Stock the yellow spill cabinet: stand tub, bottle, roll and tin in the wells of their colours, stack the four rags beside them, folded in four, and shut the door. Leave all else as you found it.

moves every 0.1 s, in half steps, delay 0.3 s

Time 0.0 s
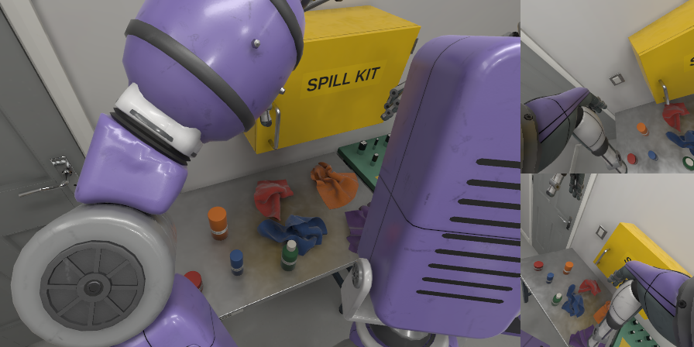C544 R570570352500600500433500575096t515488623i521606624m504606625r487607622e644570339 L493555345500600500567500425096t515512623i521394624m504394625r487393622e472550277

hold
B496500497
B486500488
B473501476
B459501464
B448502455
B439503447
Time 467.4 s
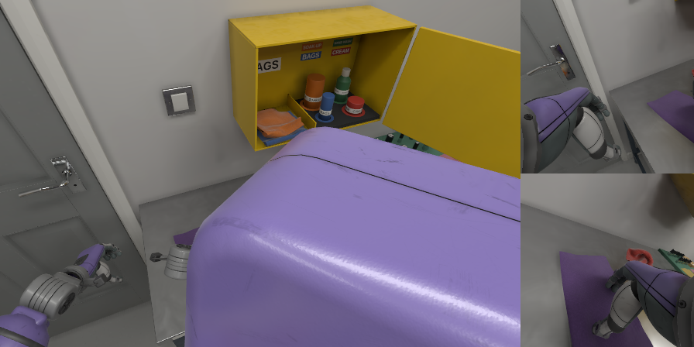C544 R459702358498600502538499593068t515505624i521588625m504589625r487589622e524658315 L405681341524594524538514408058t515490624i521417625m504417625r487416622e389636233

Rt501501500
hold
R502502499m501500500 L503502501
R502492499498500501500 L515504504498504501500
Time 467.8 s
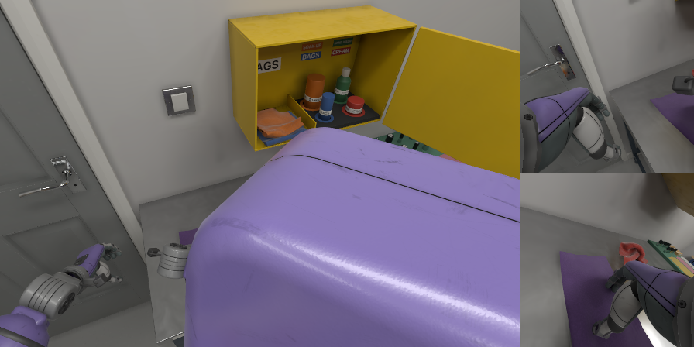C544 R459702357499600502546498589068t515505624i521588625m504588625r487589622e522658314 L405681341524594524538514408058t515490624i521417625m504417625r487416622e389635233

R503482501 L533508509497506502500
R502474503499498503500 L541510511497506502500
R504476502501494502500m499500500 L544510511497506502500
R507480503501486502500 L539510512497506502500
R508486502501482504500t499500500 L539510512498506501500
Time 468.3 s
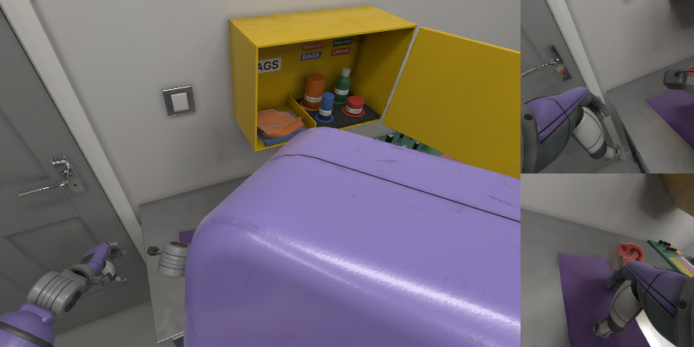C544 R460699357498600502546499589068t515506624i521588625m505588625r487589622e522658315 L410682342524595522535513407058t515490624i521417625m504417625r487416622e390637235

L524508508498504501500
hold
hold
L499500498
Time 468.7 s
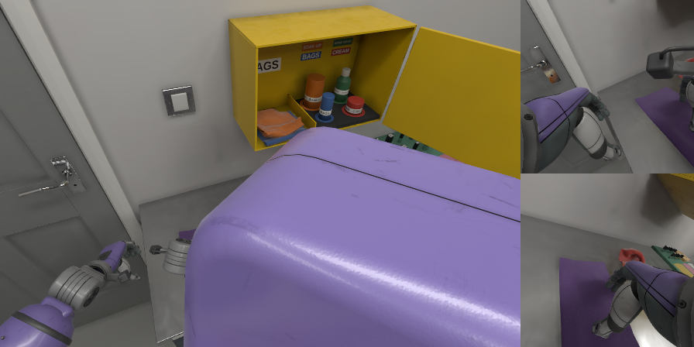C544 R461696358495600502537500593068t515506624i521588625m504588625r487589622e527658316 L417684344523595519531511406058t515490624i521417625m504417625r487416622e392640239

R501500502500496500500t500503500i500496500m500497500r500498500 L503500501t500499500i500501500m500501500r500501500
R507500503501486502500t500506500i500494500m500495500r500496500 L518504505498502501500
R512500504502476506500m500495500 L533508509497506499500
R517500503501468509500m500499500r500496500 L541510511496506501500e510504525
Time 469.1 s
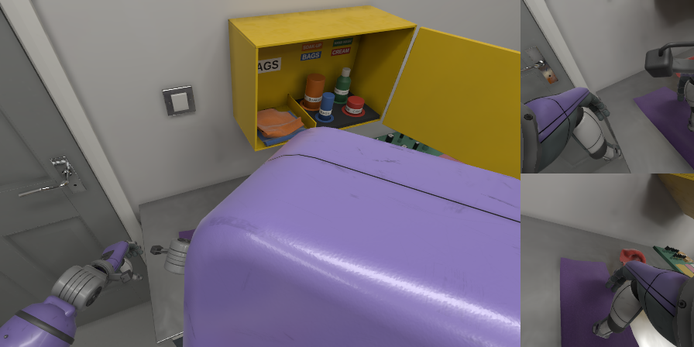C544 R461696358495600502536500593067t515506624i521588625m504588625r487589622e527658317 L417684344523595519531511406058t515490624i521417625m504417625r487416622e392640239

R518500505501466509500t501511499i500494500m500497499 L541510511497506502500
R515500504501466509500t500501500i500499500m500499500e562500514 L541510511497506502500
R517502503501466509500t500498500i500501500 L541514511497506502500
R517500503501464509500 L539514512
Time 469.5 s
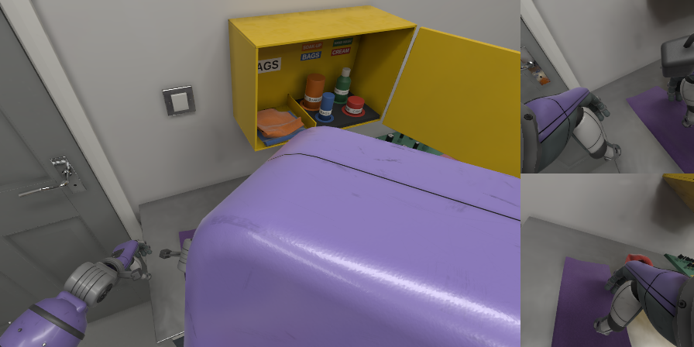C544 R464696359490600502517500599055t515513624i521582625m504584625r487584622e538660318 L425686346523596516527509404057t515489624i521417625m504418625r488417622e393641244

R518500505501466509500 L539514512498504501500
R516500506503468508500 L538518510497504499500
R516500506503466508500 L538518513497504499500
R515500504501466509500 L538518513
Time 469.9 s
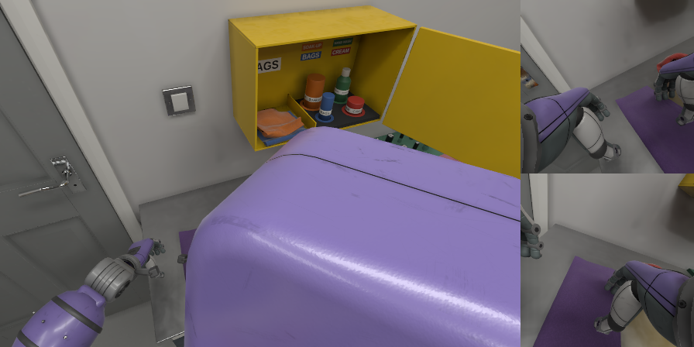C544 R466696359485599500495499600056t515512624i521582625m504583625r487583622e547660320 L432688348523596514525508403057t515489624i521417625m504418625r488417622e396643248

R516500506501466509500 L539516512498502501500
R516500506501466509500 L538518510498504501500
R516500506500468507500 L537518511
R509500503499480506500e529484504 L537518511498504501500e518508524
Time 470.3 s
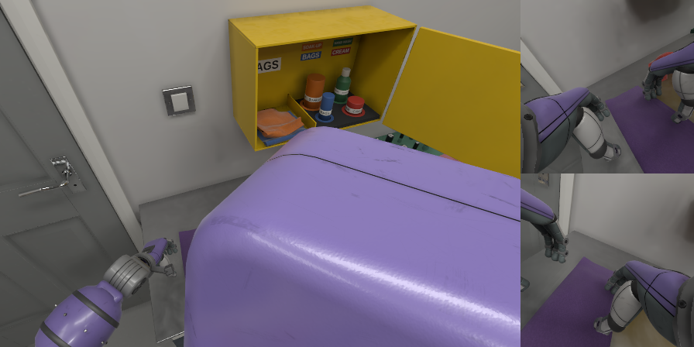C544 R470696360479598497469496595056t515511624i521582625m504583625r487583622e561658320 L441692350523597511522506403057t515489624i521417625m504418625r488417622e401647253

R504502502 L537518511e518508524
R500510500 L523518509
R501518497500500500500 L509520503
R499518498 L502518499
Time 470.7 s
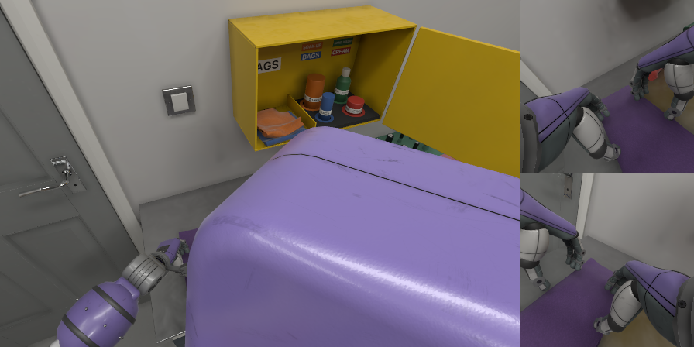C544 R472696361476597494455495589056t515511624i521582625m504583625r487583622e567655321 L448696353522597510519505402057t515489624i521417625m504418625r488417622e404649258

R500518500 L499518498
R500516500 L500518500
R500516500 L500516500
R500514500 L500512500
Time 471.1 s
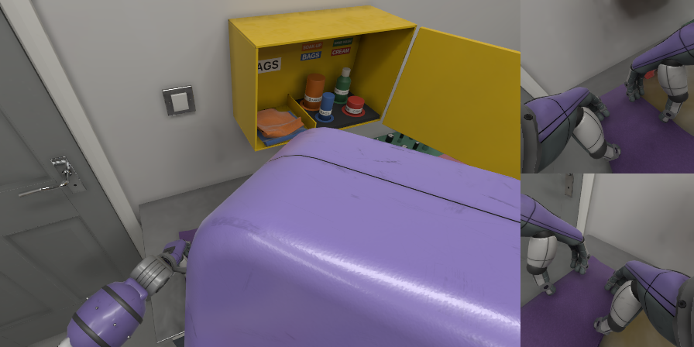C544 R472700361476597494455494589056t515511624i521582625m504583625r487583622e567657320 L450700353522597510520505402057t515489624i521417625m504418625r488417622e406651258

R500510500 L500510500
L500506500
hold
Rr501500499
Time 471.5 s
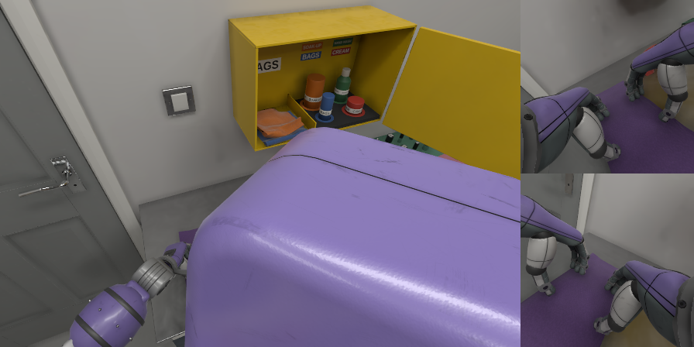C544 R472702361476597494455494589056t515511624i521582625m504583625r487583622e567657319 L450702353523597510519505402057t515489624i521417625m504418625r488417622e407652258

hold
Rt500500501m501499500
hold
Rt500503500i500497500m500497500r499497500 Lt500497500i500503500m500503500r500503500
Rt500504500i500495500m500495500r499495501 Lt500495500i500505500m500505500r500505500
R500508500i500495500 Li500505500m500505500r500505500
Rt500505500i500495500m500495500r500495500 Lt500495500i500505500m500505500r500505500
Ri500495500m500495500r500495500 Li500505500m500505500r500505500
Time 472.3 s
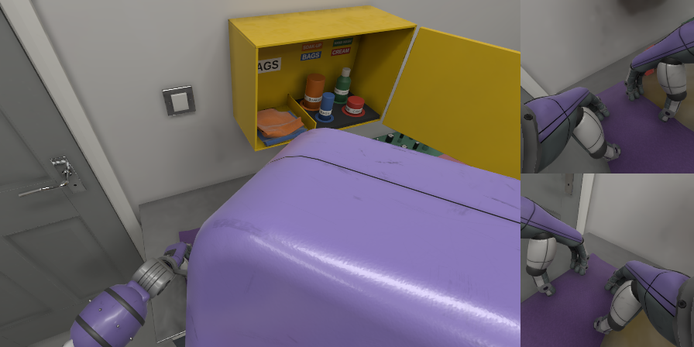C544 R472702361476597494455495589054t515512625i521581625m504581625r488582621e567657319 L450702353523597510519505402054t515488624i521419625m504419625r488418622e407652258

Ri500495500m500495500r500495500 Lt499496500m500505500r500505500
Rt499504500i500495500m500495500r500495500 Lt499496500i500504500m500505500r500506500
Rt499504500i500496500m500495500r500495500 Li500504500m500505500r500506500
Rt499505500i500496500m500495500r500495500 Lt500496500i500504500m500505500r500506500
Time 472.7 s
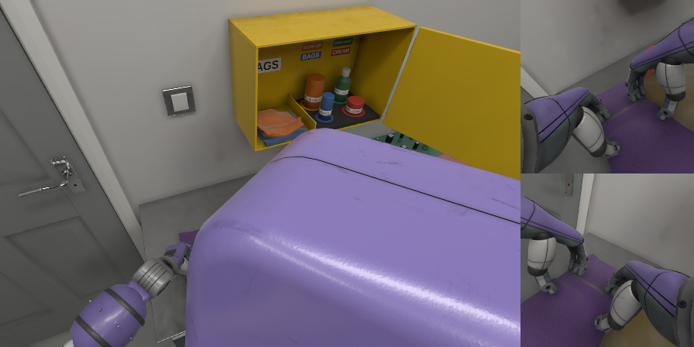C544 R471702361476597494455494589046t516515624i521575625m504576625r487576622e567657319 L450702353523597510519505402044t516484624i521425625m504425625r488424622e407652258

Rt499505500i500496500m500495500r500495500 Lt500496500i500504500m500505500r500506500
Rt499505500i500496500m499495500r500495500 Lt500496500i500504500m500505500r500506500
Rt499505500i500496500m499495500r500495500 Lt500496500i500504500m500505500r500506500
Rt499505500i500495500m500496500r500495500 Lt499496500i500504500m500505500r500506500
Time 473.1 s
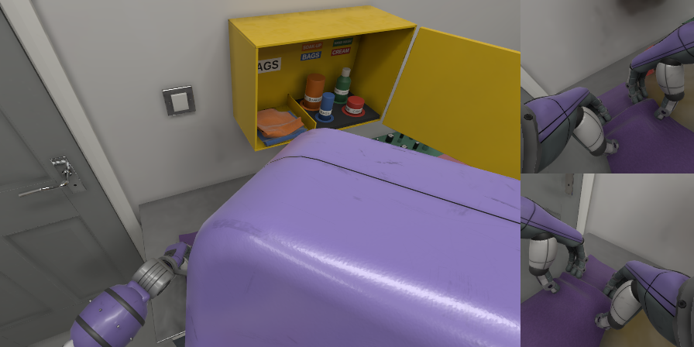C544 R471702361476597494455494589035t516519625i521569625m505570625r487570622e567658319 L450702353523597510519506402034t515479624i521430625m504431625r488431622e407652258

Rt499505500i500495500m500496500r500495500 Lt499496500i500504500m500505500r500506500
Rt499506500i500495500m500496500r500495500 Lt500496500i500504500m500505500r500506500
Rt499506500i500495500m500496500r500495500 Lt500496500i500504500m500505500r499506500
Rt499506500i500495500m500496500r500495500 Lt500495500i500504500m500505500r499506500
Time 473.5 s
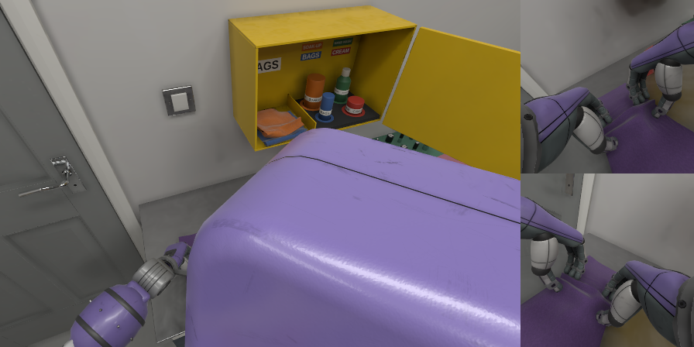C544 R471702361476597494455494589025t516524625i521564625m504565625r488564622e567658319 L450702353523597510519506402024t515475624i521435625m504437625r488438622e407652258

Rt499506499i500495500m500496500r500495500 Lt500495500i500504500m500505500r500506500
Rt499506499i500495500m500496500r500495500 Lt500495500i500504500m500505500r500506500
Rt499506500i500494500m500496501r500495500 Lt500495500i500505500m500505500r500506500
Ri500494500m500496501r500495500 Lt500494500i500505500m500505500r500505500
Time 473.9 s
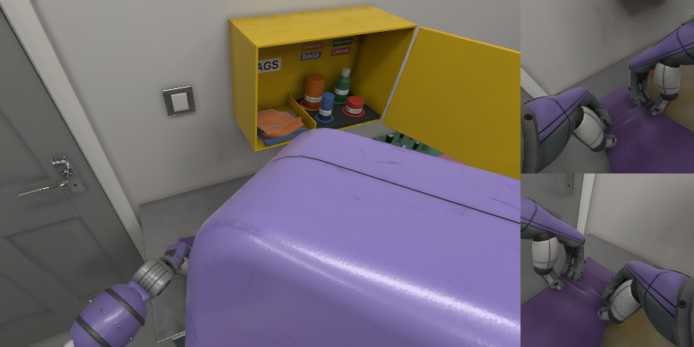C544 R471702361476597494455494589014t516530625i521558626m504561625r488558622e567658319 L450702353523597510519506402014t515471624i521440625m504443625r487445622e407652258

Rt499506500i500493499m500495500r500495500 Lt500493500i500505500m500506500
Rt499504499i499492498m500494500r500494500 Lt500497499i500506499m500502499
Rt499503499i499495499m500494500 Li500507499m500501499
Rm500494499 Li500507499
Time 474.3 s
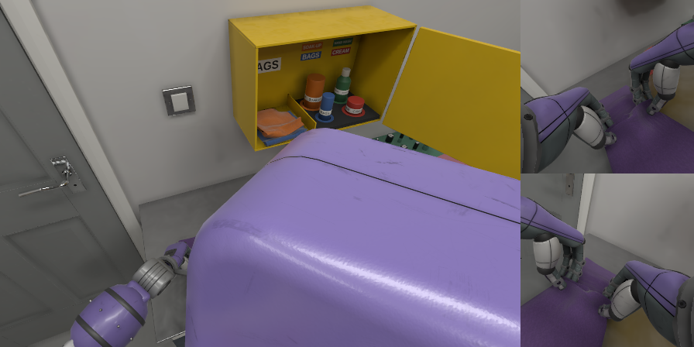C544 R471701361476597494455494589007t516533625i522554627m504557626r488552622e567658319 L450702353523597510519506402008t515469625i521444626m504447626r487452622e407652258

Rt500514496i499492497m500497498 Li500507498
Rt502529489i498484493m500494495 Lt500488497m500504498
Rt505542480i497477489m500490494 Lt502472490i498513494m500508496
Rt505545477i496476488m500490494 Lt504458481i497520490m501513494
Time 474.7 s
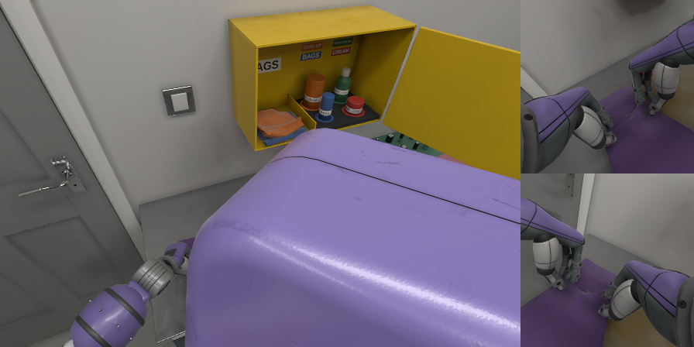C544 R471701361475597494455494589005t515532626i521551626m504552626r488548622e567658319 L450702353523597510519506402008t516470625i521448626m504447626r488452622e407652258

Ri493479489 Lt505455478i498522488m501513493
Ri495476487m502490495
Rt506544476i496474486 Lt505457478i497524487m501513493
hold
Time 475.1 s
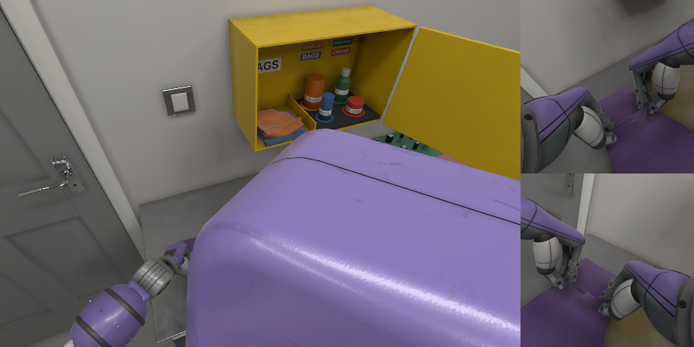C544 R471701360475597494455494589001t515534625i522550625m503550624r488548622e567657319 L450702353523597510519506402004t516468625i521451625m504449625r487452622e407652258

Lt505457478
Lm501514493
hold
Li496526487
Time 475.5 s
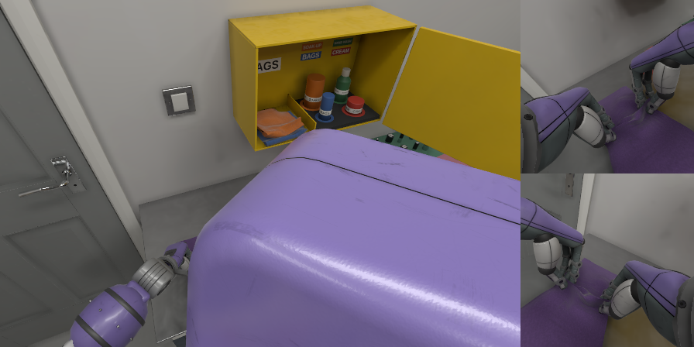C544 R471701361475597494455494589000t516536625i522551626m506551625r488547622e567657319 L450702353523597510519506402003t516466625i521449626m504449626r487452623e407652258

hold
Lt505457477i496527486m504514493
hold
R503510501 L497508499
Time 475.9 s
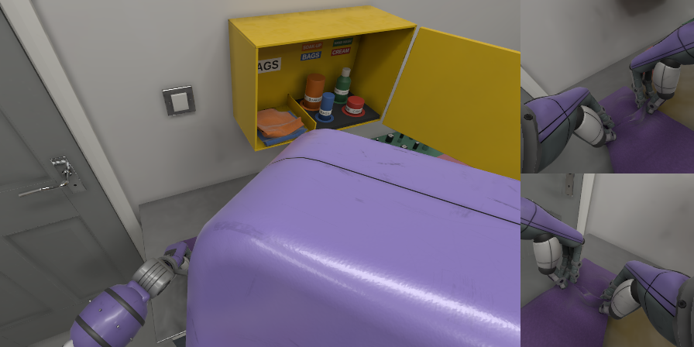C544 R471701361475597494455494589000t516536625i522551626m506551625r488547622e567657319 L450701353523597510519506402002t516466625i522448626m501450626r487452623e407652258

R503504501 L497502499
R501496502502500499500 L497494499501500502500
R501490502 L500486500m503515492
R501484502504500499500 L500480500504500502500
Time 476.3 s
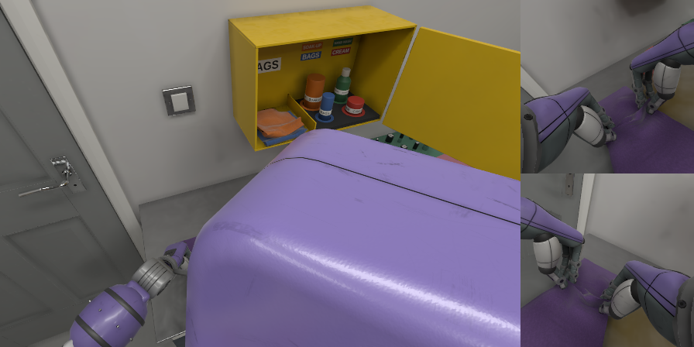C544 R471701360476597494455494589000t516536625i522551626m506551625r488547622e567657319 L450701353523597510519506402002t516466625i522449626m503450626r487452623e407652258

R502480499 L500478500t504456477
R502478499504500502500 L499478498504500502500
R500474500504498502500 L502474499507500503500
R500472500507498503500 L502472499507500503500
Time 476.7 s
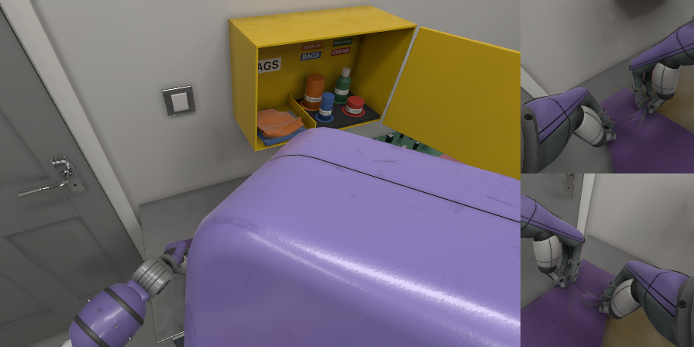C544 R471699361476597496455493589000t516536625i522551626m506551625r488547622e567657320 L450699353521597512519508402002t517466625i522449626m502449627r487452623e406652258

R500468500508496502500 L502470499508500504500
R502468499508496502500e512486507 L502466499511500505500
R502462499509494503500e514482507 L502464496512500507500
R503458498511494505500 L504460495513498508500
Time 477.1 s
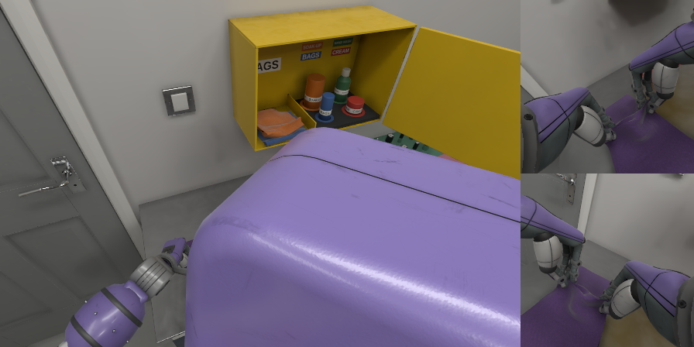C544 R471693361474597499454488588000t516536625i522551626m506551625r488547622e569656320 L450693353520597516519512403002t517465625i522449626m502449627r487452623e405651257

R506456498512492504500 L507454496514498510500t504457477
R508454497512492504500 L509452496514496510500e495492503
R508448497513492505500 L509448496515496512500
R509446499513492505500 L511446495515496512500
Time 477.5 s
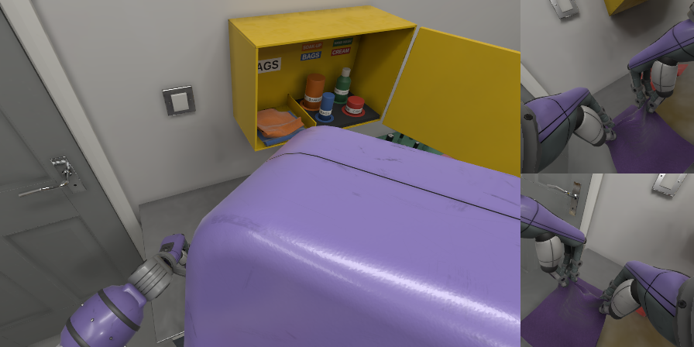C544 R472686361472596504451482586000t516536625i522551626m506551625r488547622e571653321 L450686353515596523519520404002t517465625i522449626m502449627r487452623e404650256

R509444499515490504500 L512444497516496513500
R511442498515490504500 L512444497516494513500
R511442498513492505500 L512442497515494512500
R512438497514492507500e523472506 L514438496517494510500
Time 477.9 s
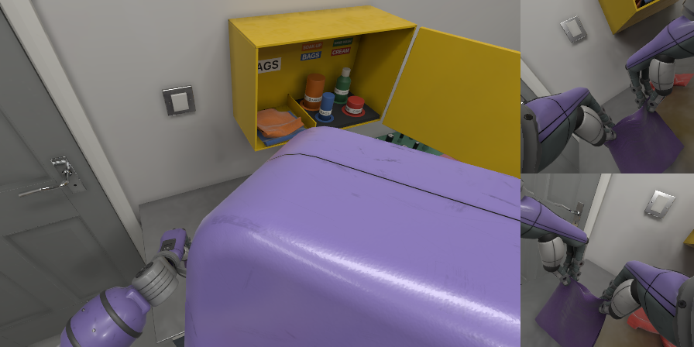C544 R473674360468594513447471580000t516536625i522551626m506551625r488547622e576649322 L452674352506594535520533408002t517465625i522448626m502449627r487452622e404649257

R512436497514492507500 L514436496517494510500e505490518
R513432498514494507500 L514434496518494509500e506488523
R513430498513494505500 L514432496518492509500e507488524
R515432497513494505500 L514434496518492509500e512490525
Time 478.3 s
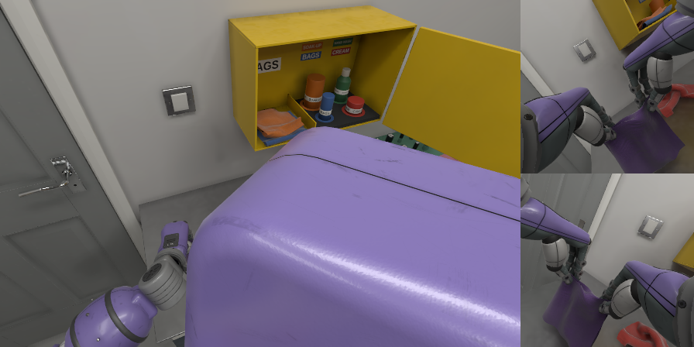C544 R475662360464591521444461573000t516536625i522551626m506551625r488547622e581644323 L454662352497589546520545413001t517464625i522448626m502448627r487452622e405648260

R515430497514494507500 L515430497521492510500e513488527
R513432498514494507500 L513434498518492509500e515488529
R513430498513494505500 L515432497518492509500e514486532
R513428498513494505500t505542477 L514430496518494509500e514482532
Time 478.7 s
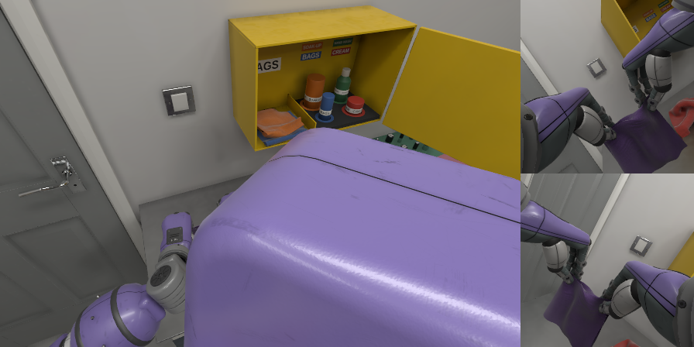C544 R477649360459587527443453567000t516536625i522552626m506551625r488547622e584640324 L457649351490583555521556420001t517464625i522448626m502448628r487452622e406646264

R515432497513494505500 L514432496519494511500e516482530
R513436498513494505500 L512436497518492509500e516482530
R510456501509496503500 L509458499
R504484499504498502500 L503484501504498502500
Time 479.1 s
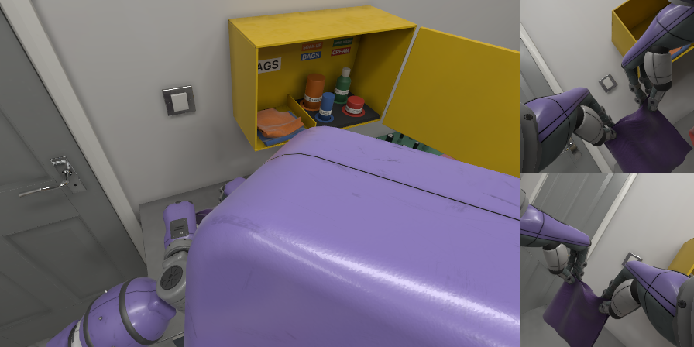C544 R480633359454582534442443559000t516536625i522552626m506551625r488547622e588633324 L460633351481573566521569430001t517464625i522448626m502448628r488452622e410642272

hold
hold
hold
hold
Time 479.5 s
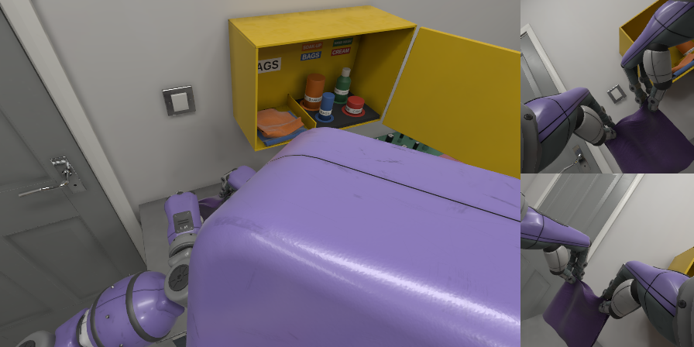C544 R482626359451579537442439554000t516537625i522552626m506551625r488547622e590631324 L461625351477567570521574436001t517464625i522448626m502448628r488453622e412640275

hold
hold
hold
hold
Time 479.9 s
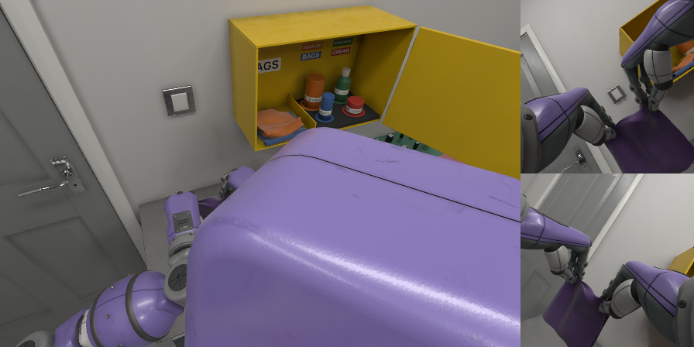C544 R482626359451579538443439554000t516537625i522552626m506551625r488547622e590631324 L461626351477567570521574436001t517464625i522448626m502448628r488453622e412640275

B500499500
B501495500
B502490500
B504483499
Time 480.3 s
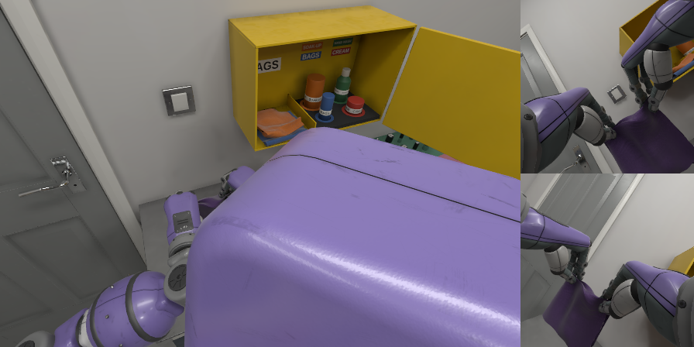C544 R482626359451579537443439554000t516537625i522552626m506551625r488547622e590631324 L461626351477567570521574436001t517464625i522448626m502448628r488453622e412640275

B505478499
B506473499
B507470499
B507467499
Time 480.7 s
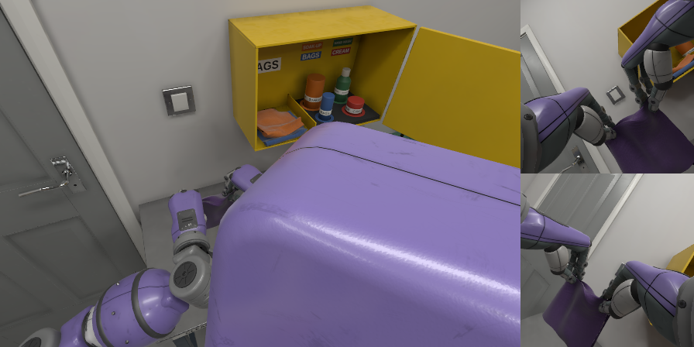C544 R485626362451579538443439554000t516537625i522552626m506551625r488547622e595631328 L465626353477567570520574436001t517464625i522448626m502448628r488453622e417640278

B508464499
B508462499
B509461499
B508462499
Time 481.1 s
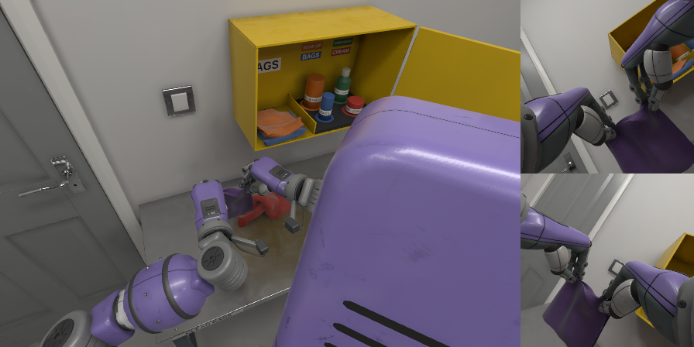C544 R496626370451579538443439554000t516537625i522552626m506551625r488547622e606631335 L476626361477567570520574436001t517464625i522448626m502448628r488453622e428640286

B508462498
B508465498
L499500498 B508467499
B507470499
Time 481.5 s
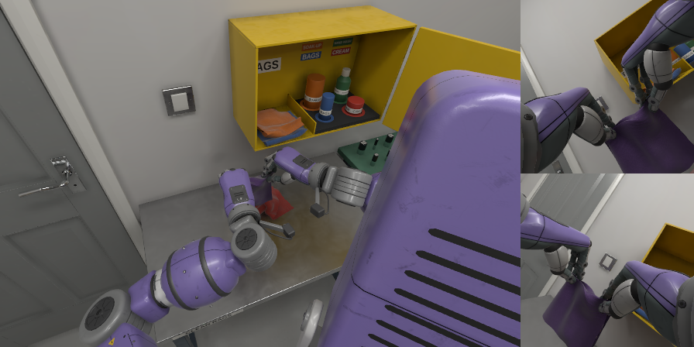C544 R510626379451579538443439555000t516537625i522552626m506551625r488547622e620631344 L490626371477567570520574436001t517464625i522448626m502448628r488453622e442640296

B505474499
B504479499
B503484500
B502491500
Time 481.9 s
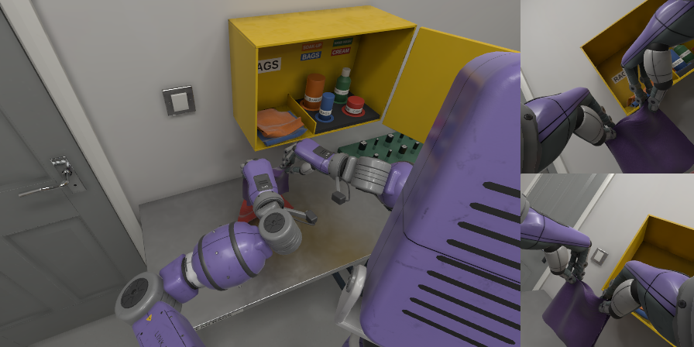C544 R522626387451579538443439555000t516537625i522552626m506551625r488547622e631631351 L501626379477567570520574436001t517464625i522448626m502448628r488453622e452640304

hold
hold
hold
hold
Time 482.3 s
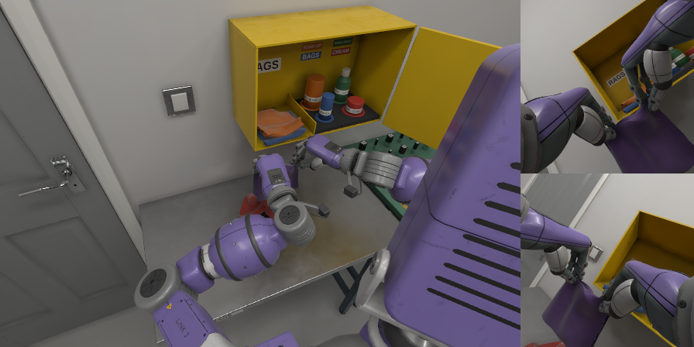C544 R527626390451579538443439555000t516537625i522552626m506551625r488547622e635631354 L506626382477567570520574436001t517464625i522448626m502448628r488453622e456640306

hold
hold
hold
hold
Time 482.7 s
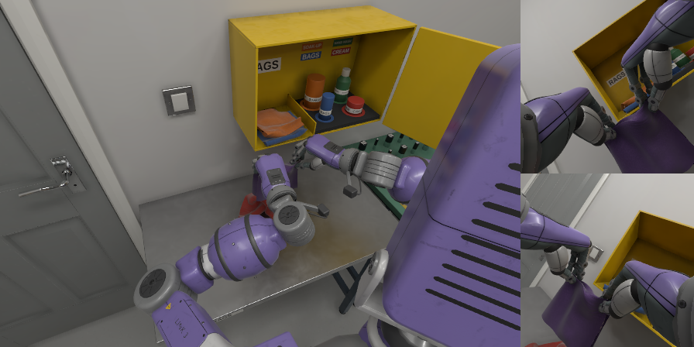C544 R527626390452579538443439555000t516537625i522552626m506551625r488547622e634631354 L506626382478567571520574436001t517464625i522448626m502448628r488453622e456640306

R500500500 L500500500
R501496502 L501496502
R507478507504500502500 L507478507506498501500
R516456516508498504500 L514458514511498505500
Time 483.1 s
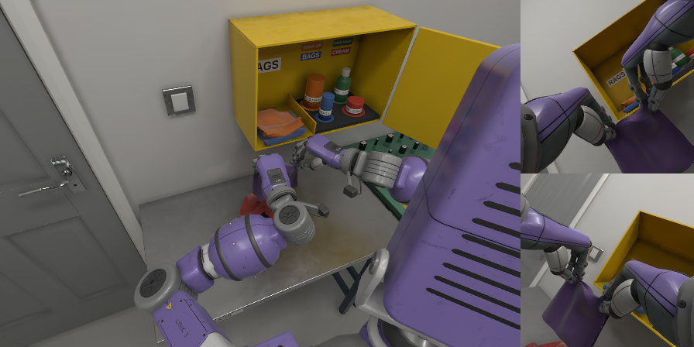C544 R527626390452579538443439555000t516537625i522552626m506551625r488547622e634631354 L506626382478567571520574436001t517464625i522448626m502448628r488453622e456640306

R521444520512498507500 L519446518513496505500
R519444521512498507500 L519446521513496505500e521472532
R519444521513498505500 L518444519515496504500e520470530
R519444521512498507500 L518444519513498505500e522470529
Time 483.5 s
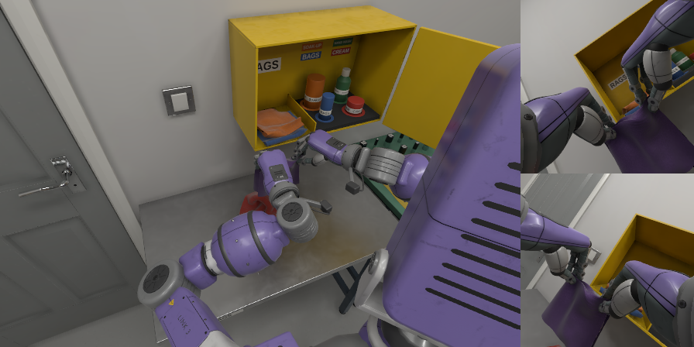C544 R529620392450577540444436552000t516537625i522552626m506551625r488547622e636628353 L508620384475563573519577439001t517464625i522448626m502448628r488453622e459638310

R519444521512500507500 L518444519513498505500e523472528
R518446519511500505500 L518446519513496505500e522472526
R518444519511498505500 L518446519515496504500e523472523
R519444521512498507500 L518446519515496504500e524472522
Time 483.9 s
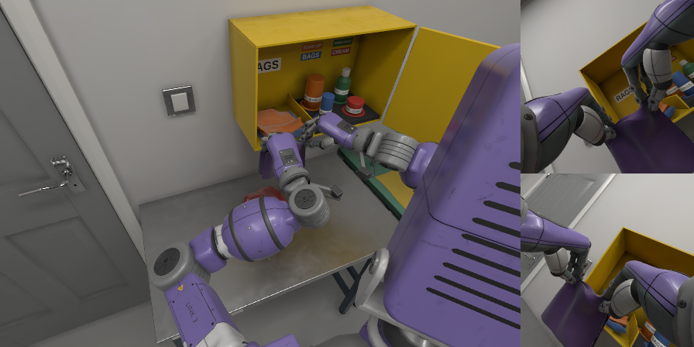C544 R532608397446570546447429546000t516537625i522552626m506551625r488547622e639624353 L512608388472555578518583447001t517463625i522448626m502448628r488453622e464632316

R521442520512498507500 L519444521515498504500e523470520
R518446519511498505500 L518446519513498505500e522470519
R519444521513498505500 L518444519513496505500e522470519
R518448519512498507500 L517448518513496505500e524472518
